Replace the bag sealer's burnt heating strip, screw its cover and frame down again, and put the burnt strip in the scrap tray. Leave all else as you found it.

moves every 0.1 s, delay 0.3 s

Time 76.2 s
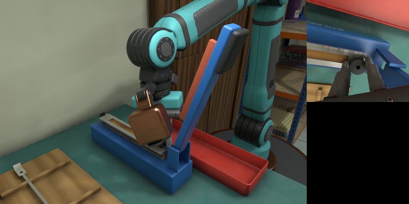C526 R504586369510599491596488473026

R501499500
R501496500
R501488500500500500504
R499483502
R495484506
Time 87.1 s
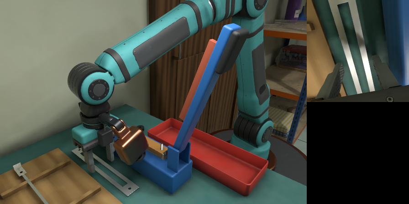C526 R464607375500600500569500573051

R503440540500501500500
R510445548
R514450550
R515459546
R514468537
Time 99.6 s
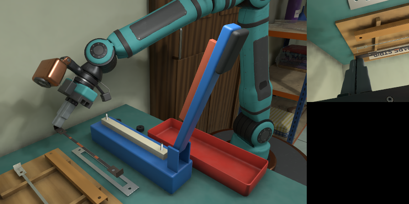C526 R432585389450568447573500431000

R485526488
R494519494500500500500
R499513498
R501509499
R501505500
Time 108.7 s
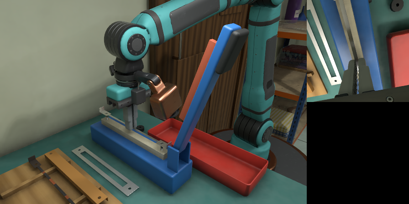C526 R484586388500600500569500572005

R500505500
R500505501
R501505501
R501504501
hold
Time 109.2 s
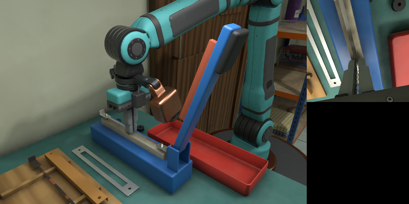C526 R484589388500600500569500572005

R501501500
hold
hold
hold
R501499501500501500517
hold
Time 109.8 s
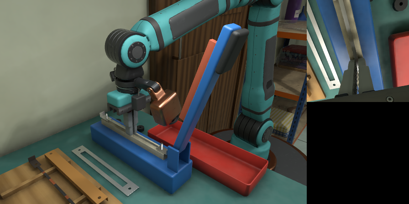C526 R484590388500600500569500572005

hold
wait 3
R500493500
R499485500500500500503
R492478498
R481475496500499500506
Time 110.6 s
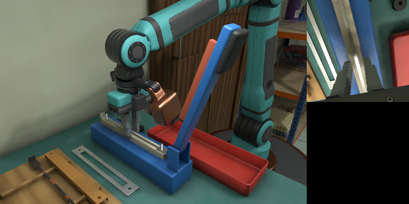C526 R484590388500600500570500572022

R465479492
R451485488500500500505
R442489486500500500500
R439491486500500500506
R438491486
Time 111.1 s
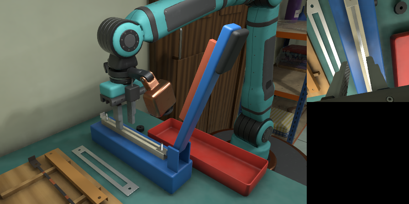C526 R479583387500600500569500572031

R438491486500500501506
R439492486
R442492487
R453493489
R465495491
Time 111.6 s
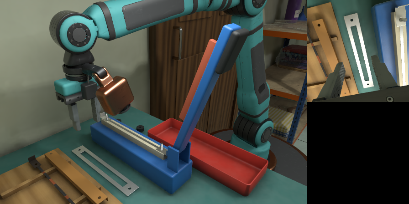C526 R456580382501600500569500572048

R479496495
R489497498500499500503
hold
R499499500
hold
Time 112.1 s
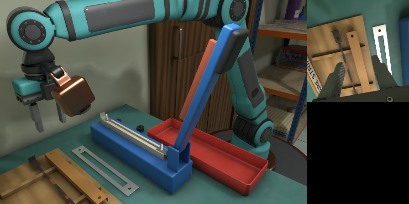C526 R435577377500600500569500572048

hold
hold
R501498500
hold
hold
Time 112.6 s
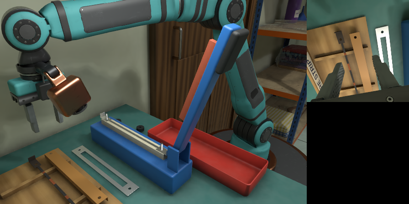C526 R433577376500600500569500573051

hold
R508507494500500500496
R516516487500500501489
R525526478
R530532473500500500495
R532536471
R531537472
R525535478
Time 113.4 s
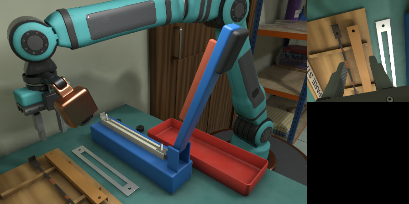C526 R437582373500600500569500573040

R517532485
R510526492
R505521497
R502515500
R501511501
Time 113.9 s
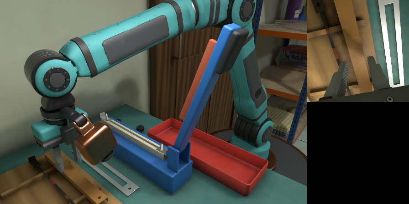C526 R448597363500600501569499573035

R500506501
R500502500
hold
R501499500500500501490
hold
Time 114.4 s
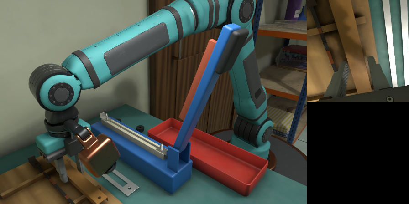C526 R449604362500600500569499573035

hold
R501498501500500500497
hold
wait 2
R500499500
hold
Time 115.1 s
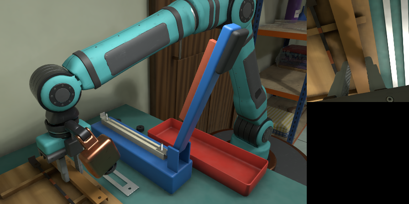C526 R449604362500600500569500573027

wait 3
R501489501
R502479502
R509469507
R519465514
R532466524
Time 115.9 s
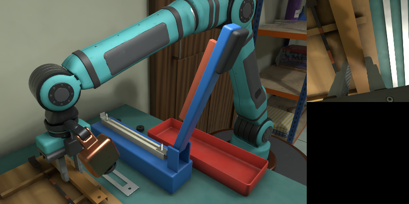C526 R449603362500600501569500573027

R543468533
R550470539
R554471541
R554473541
R553475540500501499500
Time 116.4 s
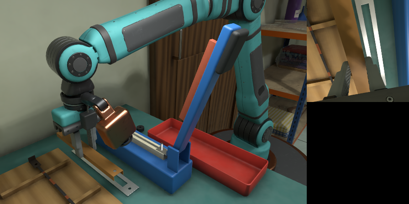C526 R460590370500600500569500573027

R545485534
R535497527
R521508516
R510514508
R504514503500500500500
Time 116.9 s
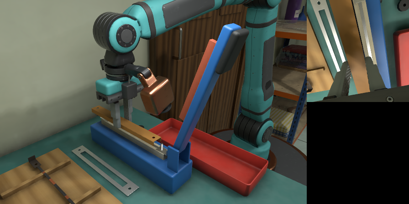C526 R479581384500600500569500572027

R501512501
R501507501
hold
hold
hold
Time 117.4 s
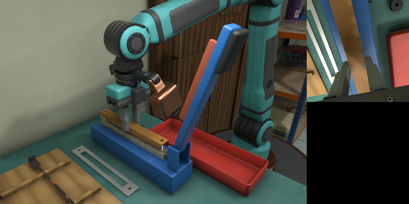C526 R484586388500600500569500572027

hold
R501500500
R501501500
R501502500
R501502500
R501503501
R500504501
R500505501
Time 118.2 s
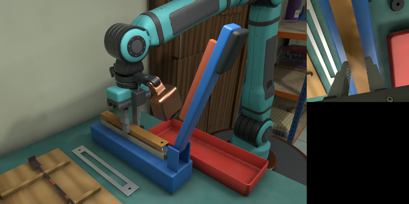C526 R484587388500600500569500572027

R500505500
R501506500
R501506500
R501506501
R501505501
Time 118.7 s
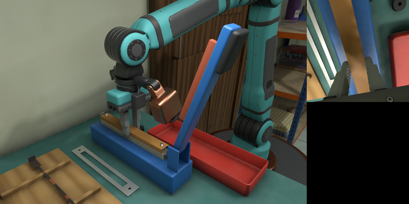C526 R484589388500600500569500572027

hold
hold
hold
R501500500500500500516
hold
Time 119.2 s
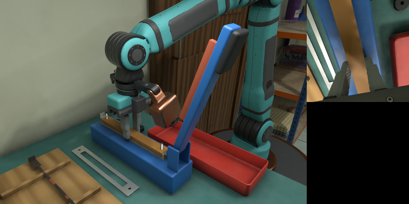C526 R484592388500600500569500572027

hold
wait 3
R500492501
R498485501500500500503
R489478501
R477477501
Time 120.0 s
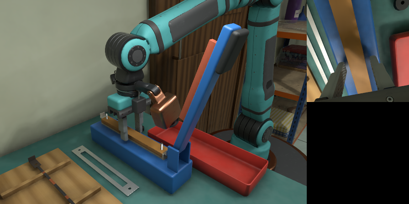C526 R484592388500600500569500572043

R459482501
R444489502500500500504
R435494502
R433496503
R443497502
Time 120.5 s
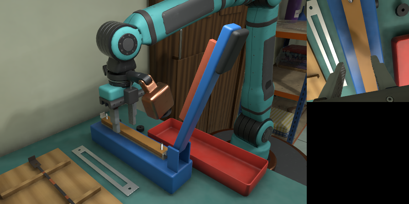C526 R477585388500600500569500572046

R456497502
R473498502
R485498501500500501503
hold
hold
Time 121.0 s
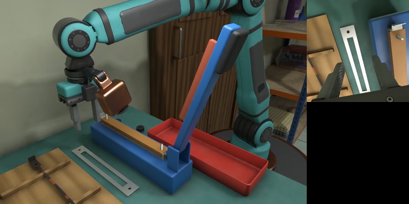C526 R453584389501600500569499572050

hold
hold
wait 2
R508506494
R515515487
R524525479
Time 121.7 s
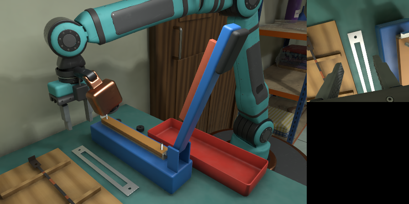C526 R449584389500600500569500572053

R529531474500499500500
R532534472
R531535472
R525534478
R517531485
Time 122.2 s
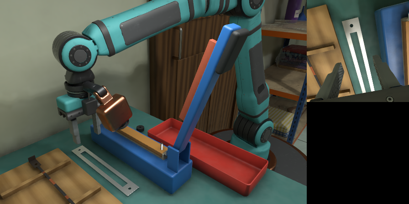C526 R456592382500600500569500573053

R509526493
R505521497
R502515499
R501511500
hold
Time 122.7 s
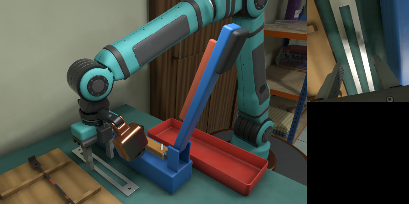C526 R464606375500600500568500573053

R500502501
R501500501
R501499501500500500480
hold
hold
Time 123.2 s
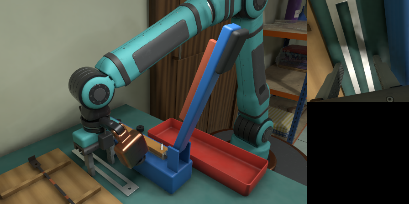C526 R464610375500600500568500573053

hold
hold
R500499500500500500494
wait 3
R501489501
R502478501
R504463503
R508452505
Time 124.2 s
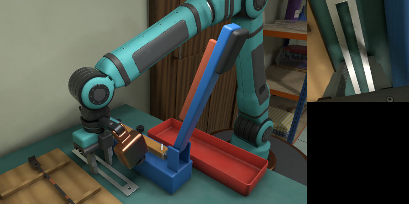C526 R464610375500600500568500573037

R516443511
R524439516
R536443524500501500500
R543453529
R543471529
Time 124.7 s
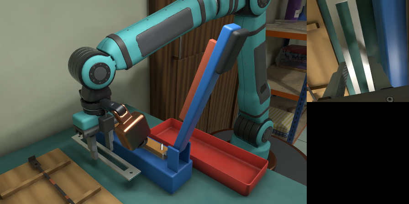C526 R466596376500600500568500573037

R536489524
R522504515
R511512508
R504513503
R502512502
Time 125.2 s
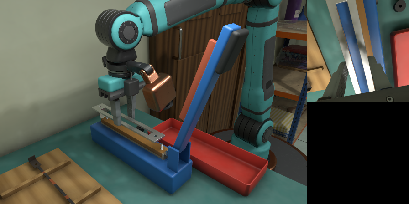C526 R480579386500600500569500572037

R501507501
hold
hold
hold
hold
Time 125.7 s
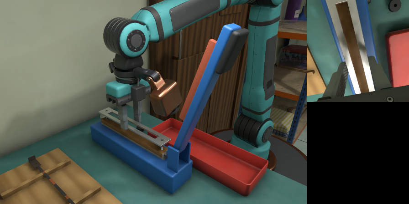C526 R484584388500600500569500572037

R501500500
R501501500
R501502500
R501502501
R501503501
R501504501
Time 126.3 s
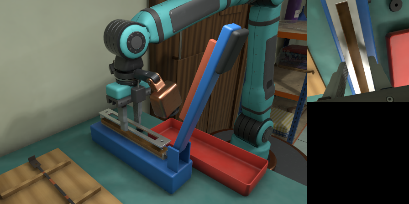C526 R484585388500600500569500572037

R500505500
R500505500
R500504500
R501504501
R501504501
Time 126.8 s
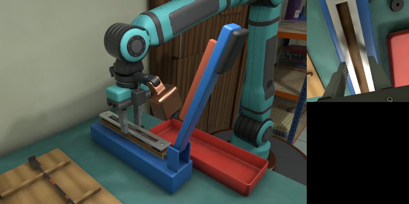C526 R484587388500600500569500572037

R501504501
R501503500
hold
hold
R501500501500500500516
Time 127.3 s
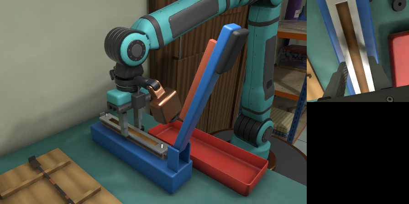C526 R484590388500600500569500572037

hold
hold
hold
hold
hold
R500492500
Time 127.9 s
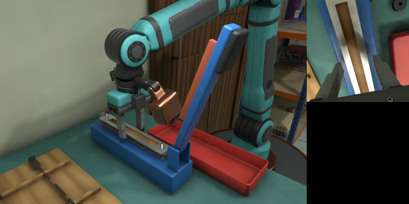C526 R484590388500600500569500572053

R501484502
R502476512500502500500
R504473526500505500500
R506481544500508500500
R508495558500509500497
R508515563500510501500
R508531561500510501500
